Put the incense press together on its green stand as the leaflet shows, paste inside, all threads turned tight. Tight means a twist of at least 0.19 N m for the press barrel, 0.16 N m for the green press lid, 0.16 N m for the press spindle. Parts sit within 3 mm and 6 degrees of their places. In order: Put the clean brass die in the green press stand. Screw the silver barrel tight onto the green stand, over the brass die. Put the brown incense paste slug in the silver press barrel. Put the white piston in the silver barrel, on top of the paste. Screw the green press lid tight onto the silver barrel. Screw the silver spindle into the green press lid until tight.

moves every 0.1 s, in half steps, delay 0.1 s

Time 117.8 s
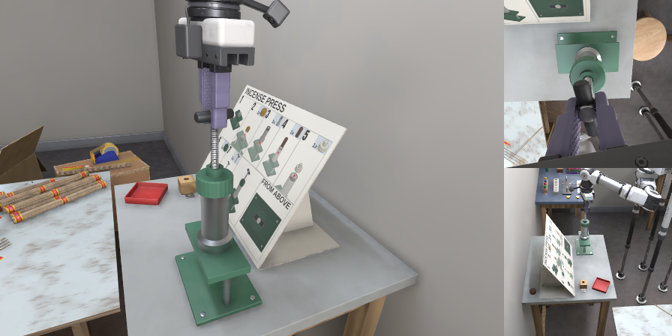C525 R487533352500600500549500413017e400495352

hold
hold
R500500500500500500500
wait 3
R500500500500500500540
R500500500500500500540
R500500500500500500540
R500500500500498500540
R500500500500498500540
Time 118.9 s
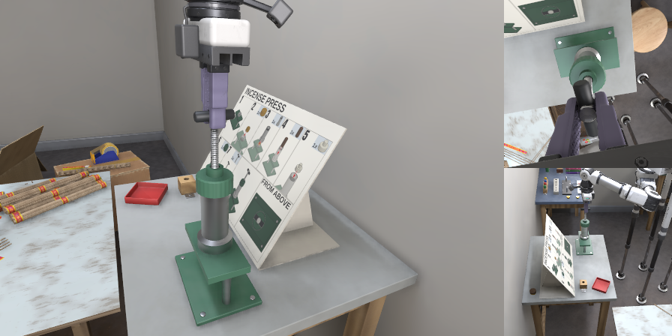C525 R487533352500600500545500411017e400495352

R500500500500500500540
R500500500500500500540
R500500500500500500529
hold
hold
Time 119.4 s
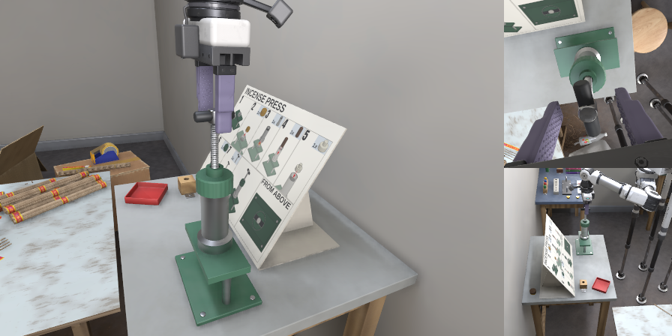C525 R487533352500600500546500411065e400495352

hold
R502500501500472500500
R502500501500430500500e494480494
R502500501500402500500
R500500500500392500500e492466490
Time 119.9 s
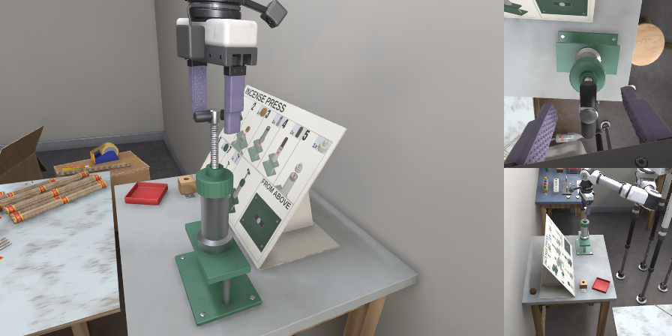C525 R488533352500600500572500430069e400494351

R500500500500392500500
R500500500500392500500e492464487
R500500500500392500500
R499498502500392500500e496462485
R500498500500392500500e499486494
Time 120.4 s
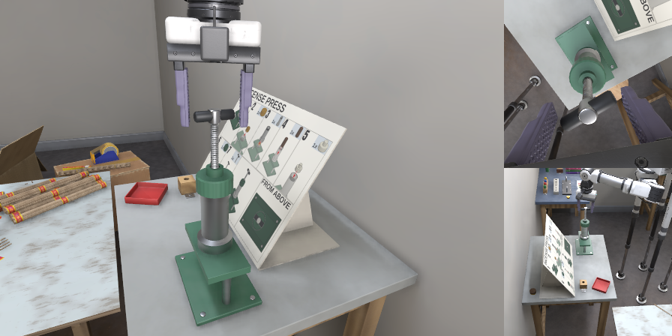C525 R488533352500600500595500531069e398483348

R500500500500392500500
R500502500499394502500e502502501
R500500500499394502500e503504502
R501500498500392500500
R500500500500392500500e499504502
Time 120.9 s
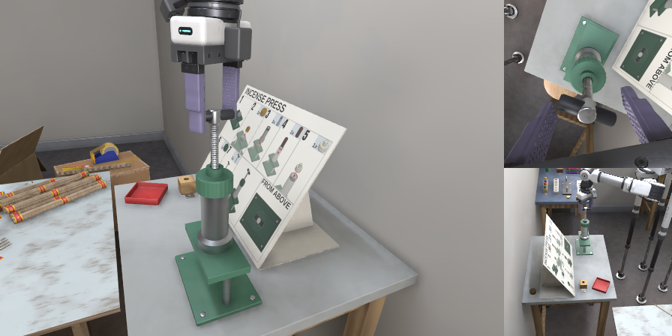C525 R488533352500600500537500593069e398483348

R500500500500392500500
R500500500499392502500e501506503
R500500500499392502500
R500500500500392500500e500502500
R500500500500392500500e499504502
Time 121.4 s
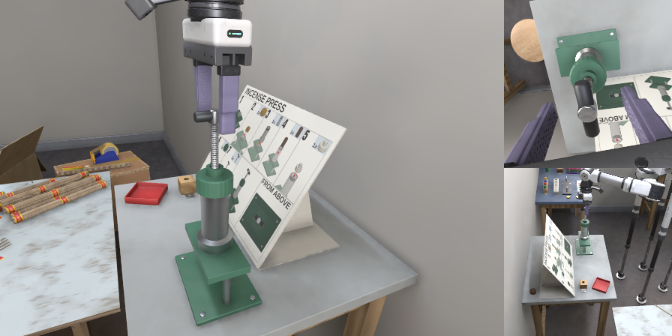C525 R488533352500600500435500576069e398482347

R500500500500394500500
R500500500500394500500e502504501
R500500500500392500500
R500500500499392502500e501508503
R499498502499392502500
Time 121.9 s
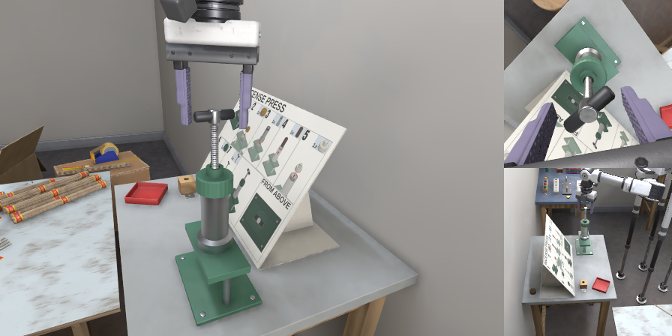C525 R488533352500600500400500498069e398483347

R500500500500420500500
R500500500500462500500
hold
hold
R500500500500500500460
R500500500501500498460
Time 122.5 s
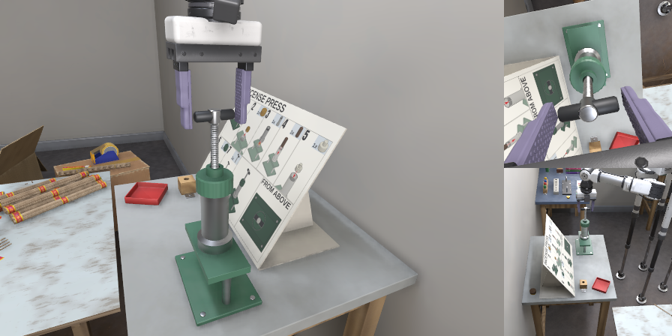C525 R488533352500600500411500454069e398481347

R500500500501500498460
hold
R500500500500500500460
R500500500499500502490
R500500500499510502490
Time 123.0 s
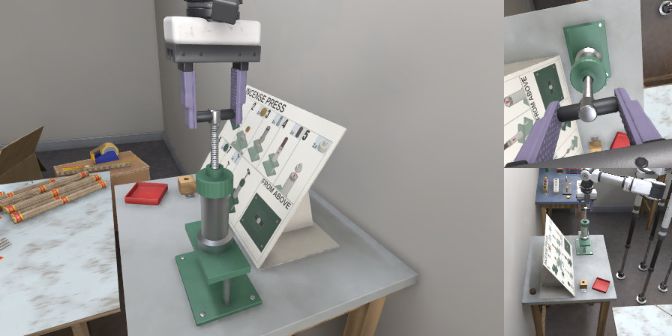C525 R488533352501600500411501454055e398482347

R500500500500548500490
R500500500500586500500
R500500500500604500500e507534514
R500500500500608500500
R500500500500608500500e507534512
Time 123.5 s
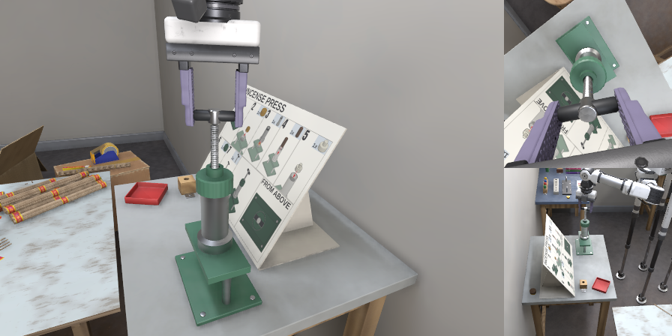C525 R488533352500600500401500513055e399489350

R500500500500608500500
R500500500500608500500e502504501
R500500500500608500500e499490497
R500500500500606500500
R500500500500606500500e500500500
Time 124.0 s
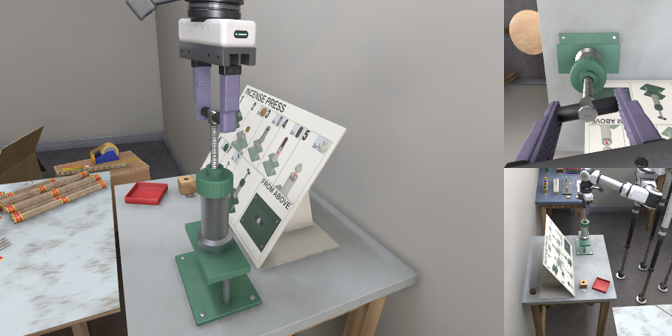C525 R488533352500600500448500585055e399492351

R499500502501608498500e497494498
R499500502501608498500e497504501
R499500502500608500500e497494498
R499500502501608498500e497496498
R499500502501608498500e499508502
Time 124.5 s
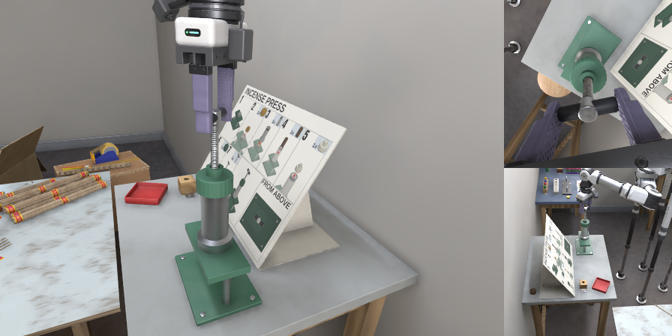C525 R488533352500600500542500591055e400492351

R499500502500608500500e498496499
R499500502500606500500e496498499
R499500502499606497500e497504501
R501500503498608499500e497494498
R501502503498608499500e500502500
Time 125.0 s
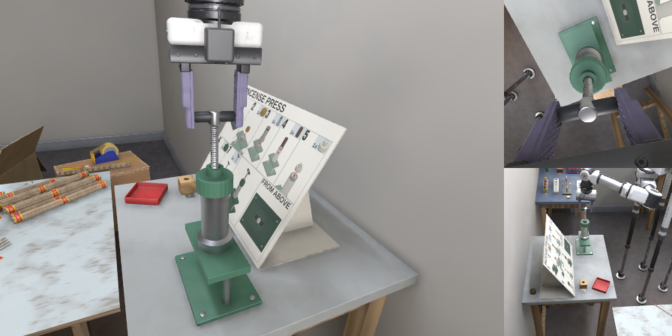C525 R488534351500600500599500516055e400493351

R501502503501608498500e499508502
R501502503501608498500e498498499
R501502503499606497500e497504501
R501502503499596497500
R502500501498560499500
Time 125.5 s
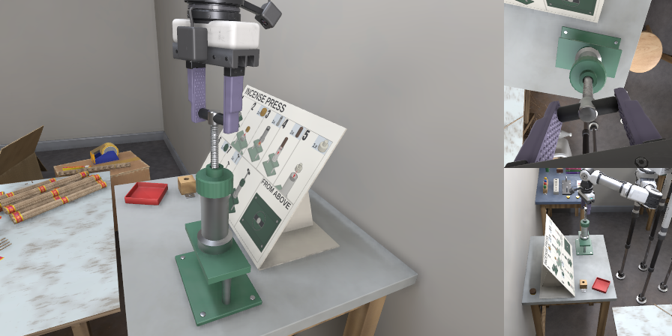C525 R487534352500600500562501421055e400494351

R502500501498522499500
hold
hold
R502500501498500499513
hold
hold
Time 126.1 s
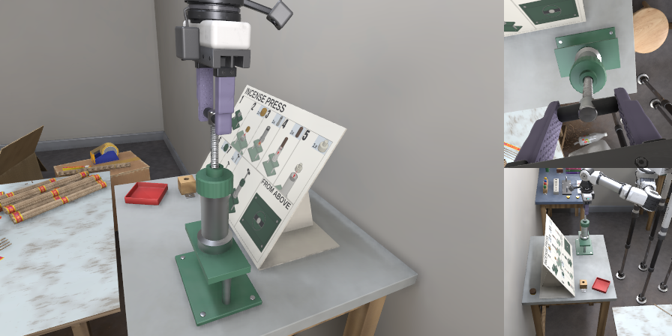C525 R487534352499600500546501411055e400495352

hold
hold
hold
R500500500500488500500e497492498
R500500500500452500500
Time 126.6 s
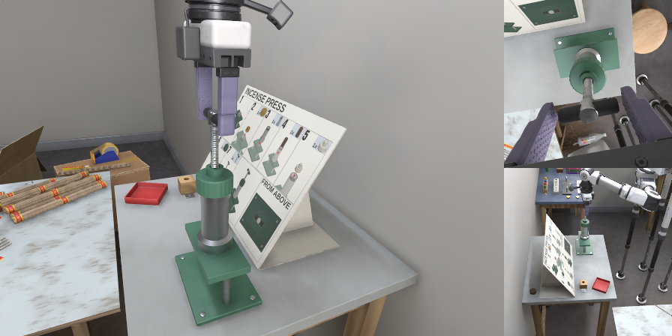C525 R488534352500600500547500412068e400495352

R500500500500414500500e491472492
R500500500500396500500
R500500500500392500500e493466488
R500500500500392500500
R500500500500392500500e494462487
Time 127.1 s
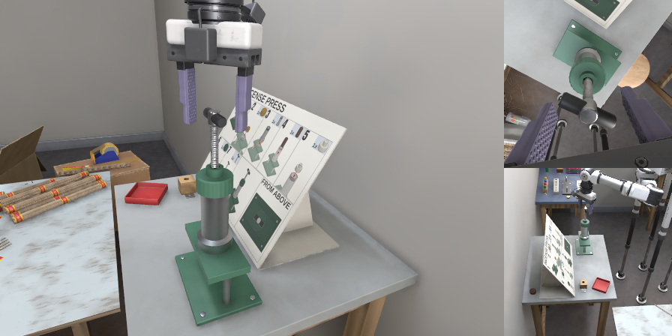C525 R488534352500600500596500473068e399489350

R500500500500392500500
R500500500499392502500e499490497
R500500500499394502500
R500500500500394500500e499494497
R500500500502392501500e498500499
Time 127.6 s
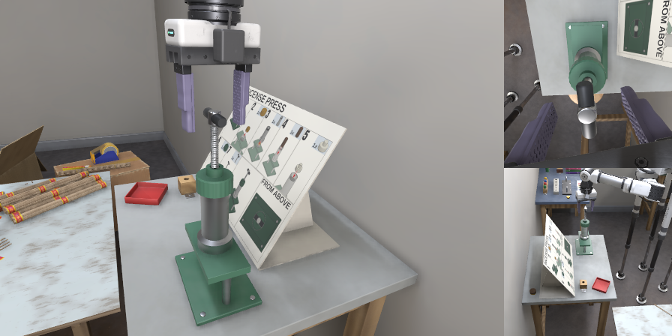C525 R488534352500600500576500565068e398483348

R500500500500392500500
R500500500499392502500e501506503
R499500502499392502500
R500500500500392500500e499504502
R500500500500392500500
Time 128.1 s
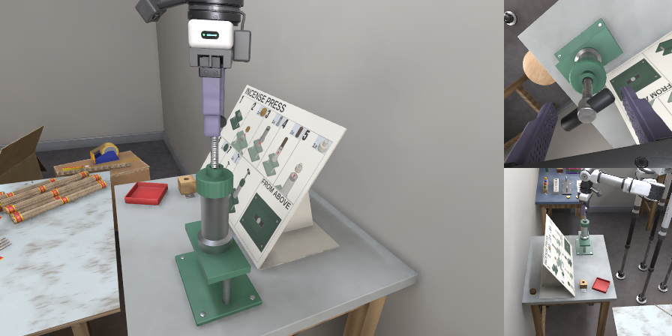C525 R488534352500600500488500599068e398483348

R500500500500394500500e498498499
R500500500500392500500e501506503
R500500500500392500500
R500500500499392502500e503506502
R500500500499392502500
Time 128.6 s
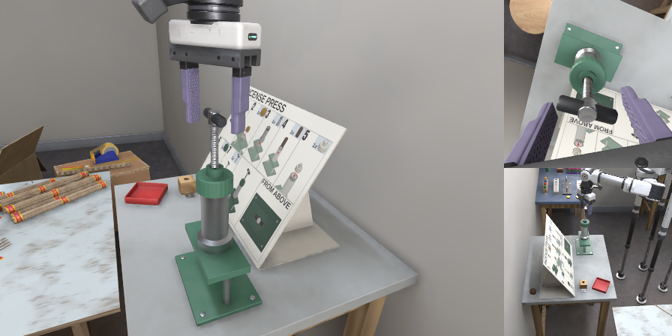C525 R488534352500600500411500545068e398483348

R500500500500394500500e501506503
R500498500500394500500
R500500500500402500500
R500500500500440500500
R500500500500478500500
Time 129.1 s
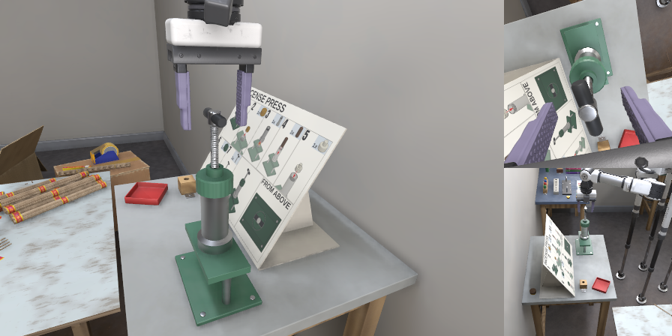C525 R488534352500600500410500456068e398481347

R500500500
hold
R500500500500500500460
R500500500500500500460
R500500500500500500460
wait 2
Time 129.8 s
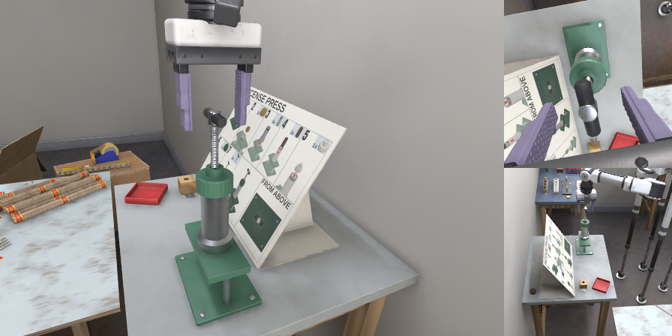C525 R488534352500600500412500453066e398481347

R500500500500500500460
R500500500500500500460
R500500500500500500470
hold
hold
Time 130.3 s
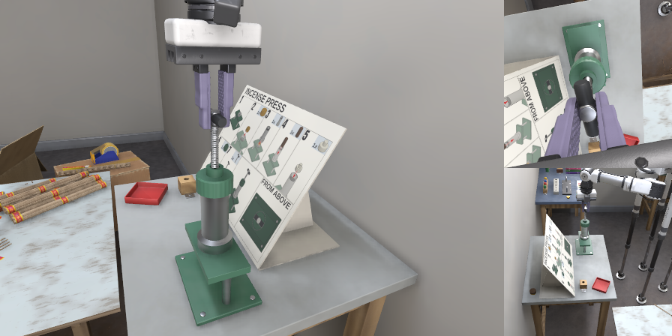C525 R488534352500600500412500453017e398481347

R500500500500510500500
R500500500500548500500
R500500500500586500500
R500500500500604500500e503538514
R500500500498608499500
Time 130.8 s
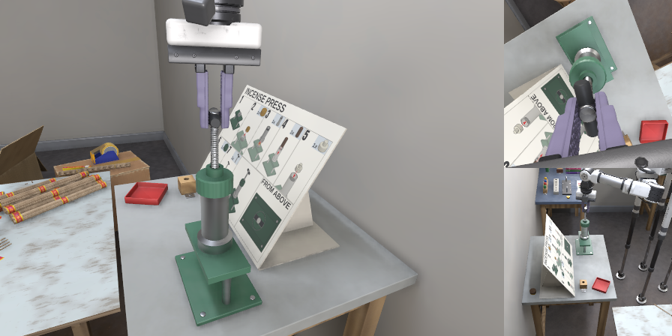C525 R488534352500600500400500493017e398485348

R500500500498608499500e503530509
R500500500500608500500
R500500500501608498500e504528508
R500500500498608499500e497502501
R500500500500608500500e498496499
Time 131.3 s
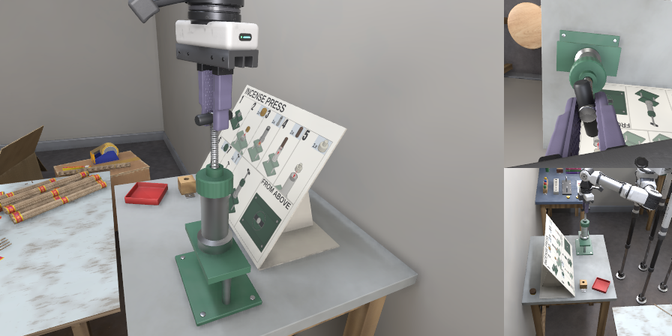C525 R488534352500600500439500579017e400493351

R498500499500608500500e500500500
R499500502500608500500e497496498
R499500502500608500500e497502501
R499500502500608500500e499506502
R499500502498608499500e498496499
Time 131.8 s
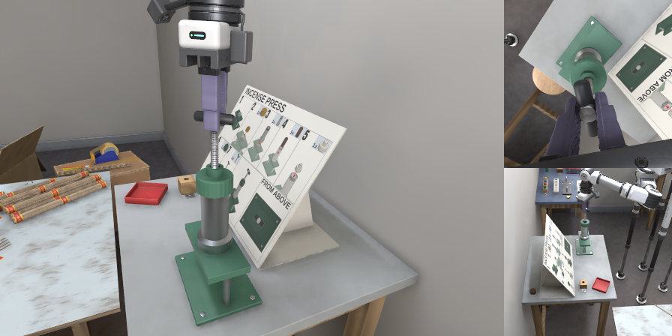C525 R488534352500600500532500595017e400493351

R499500502498608499500e497504501
R499500502500606500500e499506502
R499500502500606500500e501494498
R499502502501608498500e498500499
R499500502501608498500e497494498
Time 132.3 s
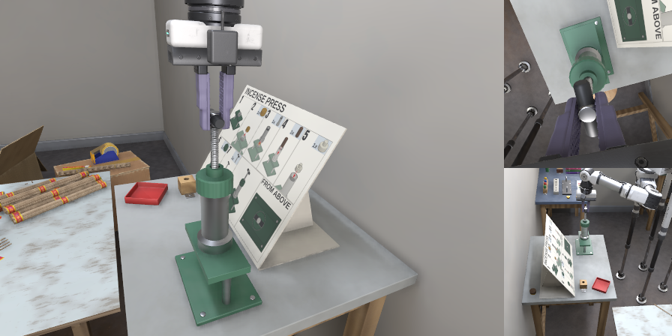C525 R488534351500600500596500526017e400493351

R501500503500608500500e498494499
R501502503500608500500e501508503
R501500503501608498500e500502500
R501500503499608497500e497496498
R501502503498598499500
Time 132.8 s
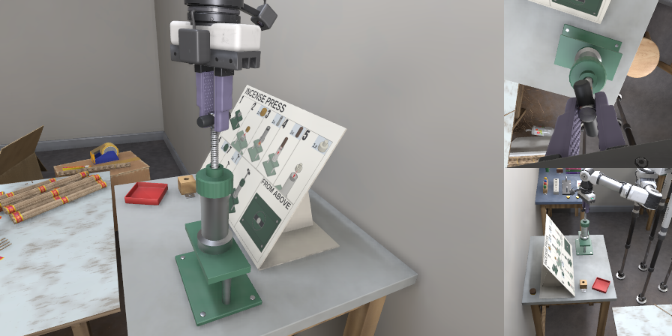C525 R487534351500600500575500434017e399493351

R501500503500560500500
hold
hold
R500500500500500500500
hold
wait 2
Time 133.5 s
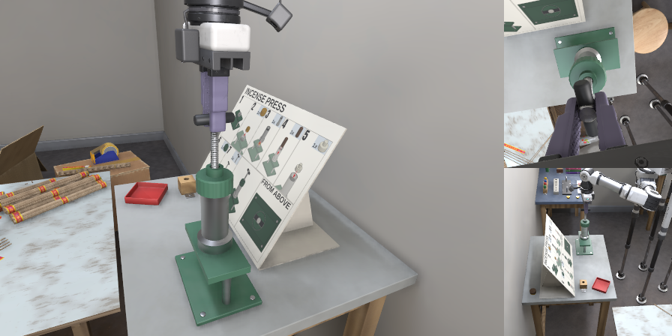C525 R487534351500600500546500411017e400495351

hold
R500500500500500500540
R500500500500500500540
R500500500500500500540
R500500500500500500540
R500500500500500500540
R500500500500500500539
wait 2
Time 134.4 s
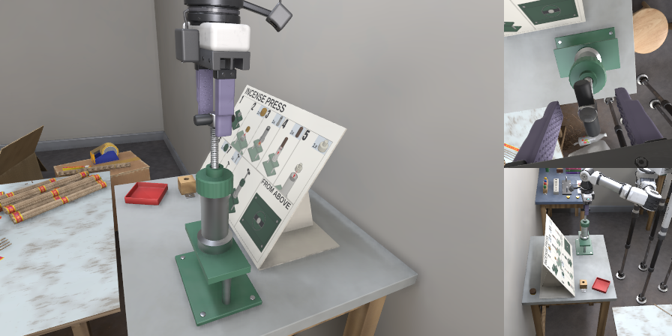C525 R487534352500600500546500411059e400495351

hold
hold
R500500500500480500500
R502500501500438500500e496482495
R502500501500406500500
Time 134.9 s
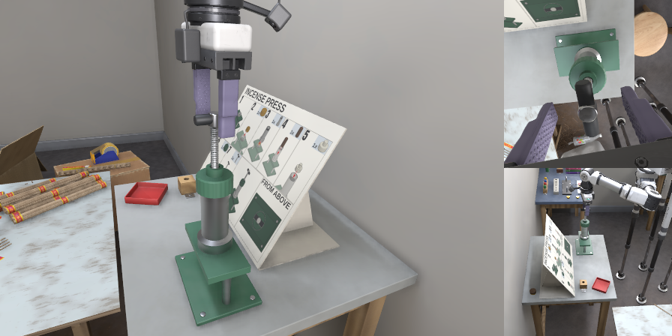C525 R488534351500600500556500417068e400494351

R502500501500394500500e494470491
R500500500500392500500
R499500502500392500500e494464487
R500500500500392500500
R500500500500392500500
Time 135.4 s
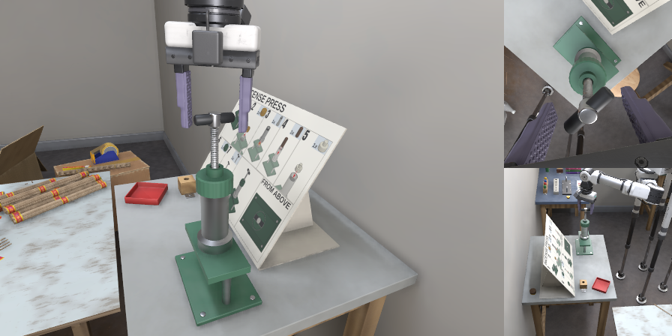C525 R488535352500600500600500499068e398487349

R500498500500392500500e501494498
R499500502500392500500
R500500500500394500500e500498500
R500500500499394502500
R501500498499392502500e501496498
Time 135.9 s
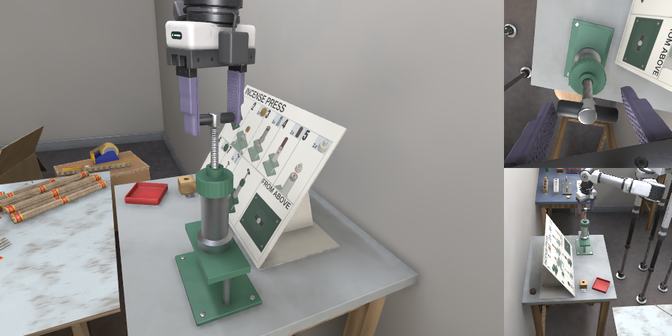C525 R488534352500600500549500587068e398483348

R500500500500392500500e499506502
R500500500500392500500
R500500500500392500500e501506503
R500500500500392500500
R500500500500394500500e502504501
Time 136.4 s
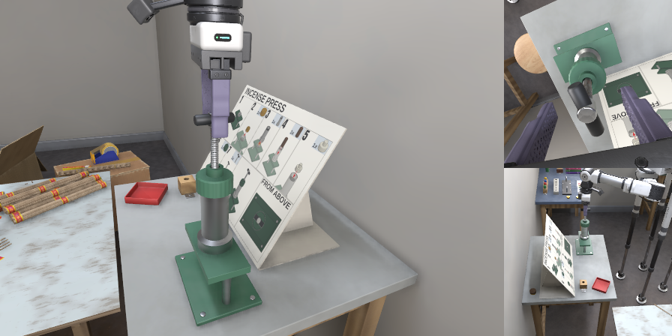C525 R488534352501600500463500593068e398483348

R500500500499392502500e500500500
R500500500499392502500e502500501
R500500500500392500500e499504502
R500500500500392500500
R500500500500392500500e498498499
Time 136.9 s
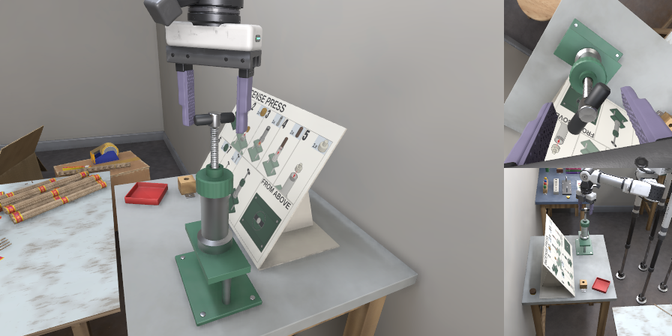C525 R488534352500600500402500521068e398483348

R500500500500392500500e498498499
R500500500500414500500
R500500500500454500500
hold
R500500500
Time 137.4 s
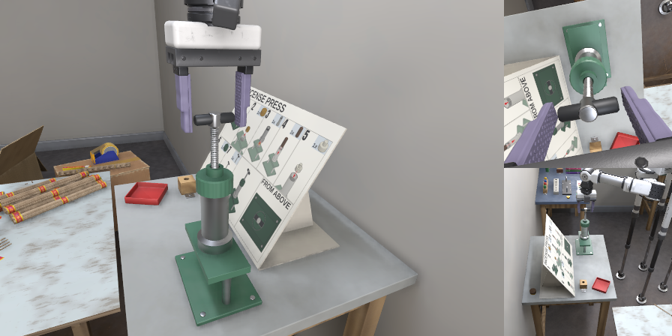C525 R488534352500600500412500453068e398482347

hold
R500500500500500500460
R500500500500500500460
R500500500500500500460
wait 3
R500500500500500500460
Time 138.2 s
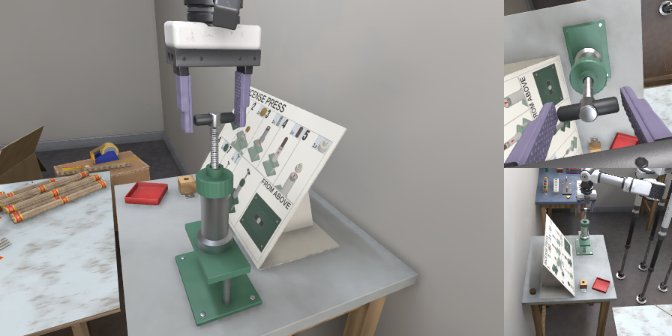C525 R488534352500600500412500453060e398482347

R500500500500500500490
R500500500500522500490
R500500500500564500490
R500500500500598500500e504532512
R500500500500612500500
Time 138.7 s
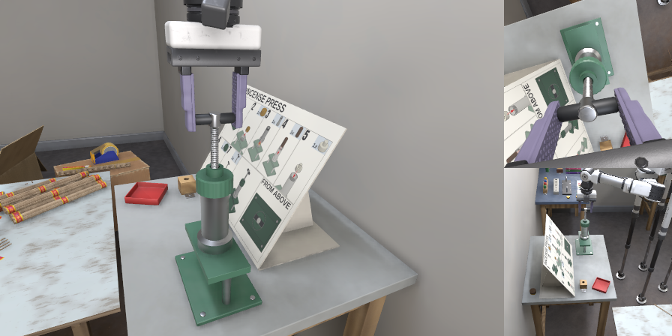C525 R488534352500600500404501472055e398485348

R500500500500614500500e507534512
R500500500500614500500
R500502500500614500500e506528509
R500500500500614500500e500500500
R500500500500614500500e498496499
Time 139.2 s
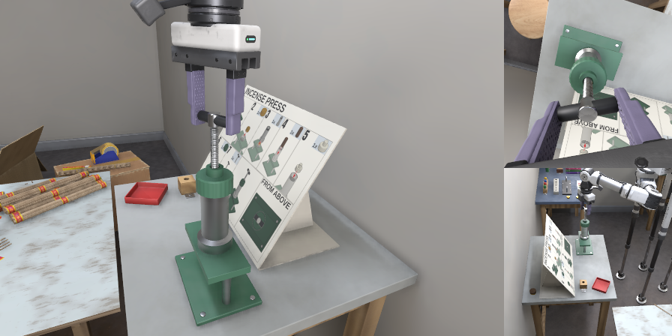C525 R488534352500600500427500568055e399493351

R500502500500614500500e502512504
R500500500500614500500e496498499
R499500502500614500500e498496499
R499502502500614500500e497504501
R499500502500614500500e498496499
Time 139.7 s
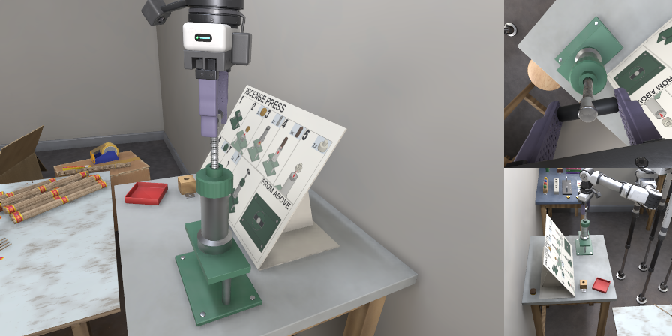C525 R488535352500600500521500598055e399493351

R499502502501614498500e496502499
R499500502501614498500e494498498
R499500502500614500500e498498499
R499502502500614500500e501510503
R501500503498614499500e497502501
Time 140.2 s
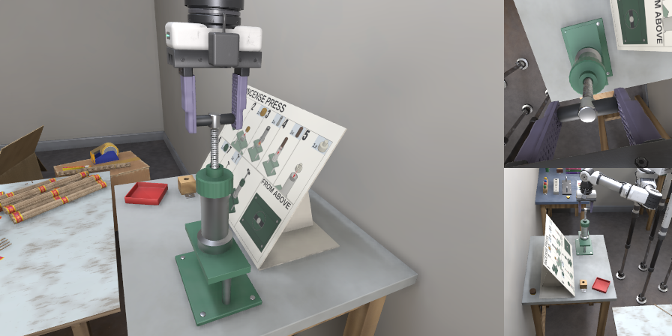C525 R488535351500600500595500531055e399493351

R501502503498614499500e498496499
R501502503499608497500
R501500503501596498500e499508502
R501500503501580498500e496484495
R501500503499564497500
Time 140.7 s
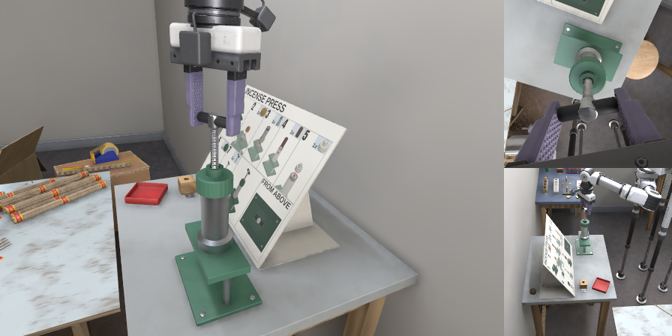C525 R488535351499600500579501438055e400494351

R502500501498552499500e502504501
R502500501498540499500
R502500501499528497500
hold
hold
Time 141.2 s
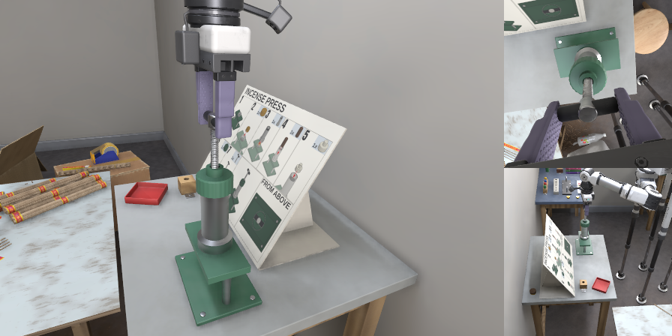C525 R487535352500600500546501411055e399494351

hold
R502500501498502499515
hold
hold
hold
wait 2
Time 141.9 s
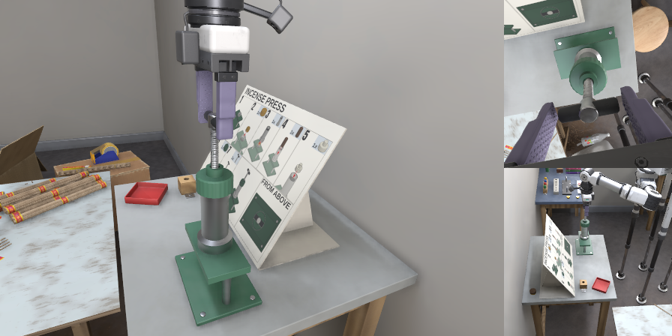C525 R488535352500600500544500410070e400494351

R500490500
R500470500
R498456499503496499500e502474494
R498452496506490494500e492468490
R494458494508484491500e482472488
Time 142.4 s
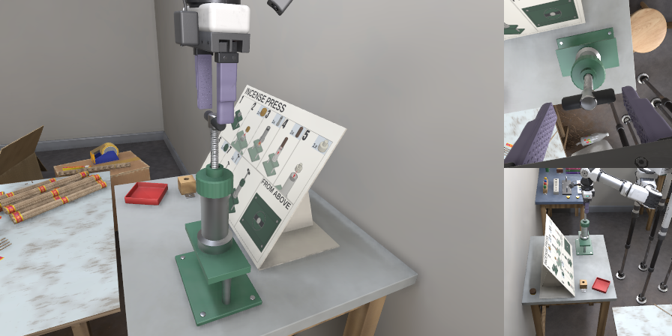C525 R487527351502600502546501411070e399490350

R492470490508482491500
R487482487509480489500
R487488484511478488500
R483492482512474486500
R479494477514470483500
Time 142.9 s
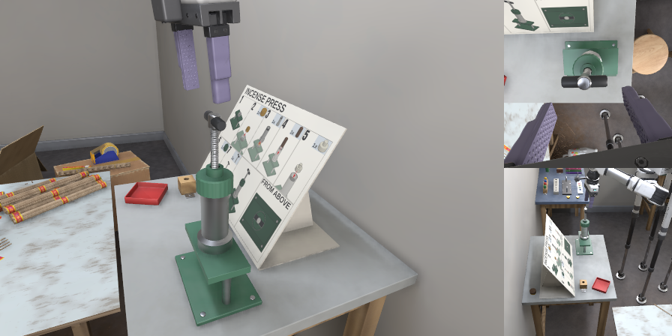C525 R484522348511599513563503422070e391487347

R478496471514468478500e446490476
R477496470513468477500
R476496472510472481500
R479496477507478486500
R485498483504486491500
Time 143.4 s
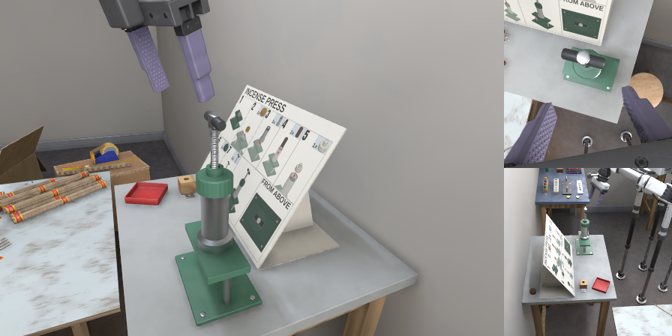C525 R478521341523593528581498442070e379485341

hold
hold
hold
hold
hold
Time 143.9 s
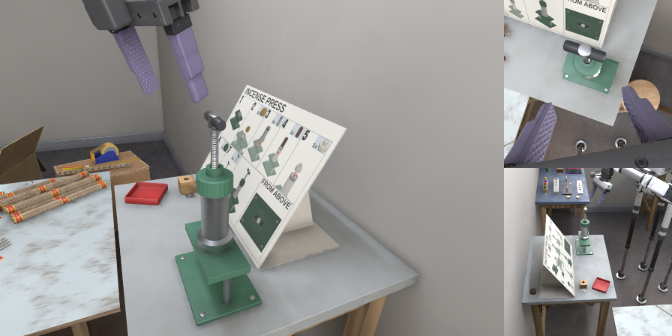C525 R477521340524593529583497444070e377485341

hold
hold
hold
hold
hold
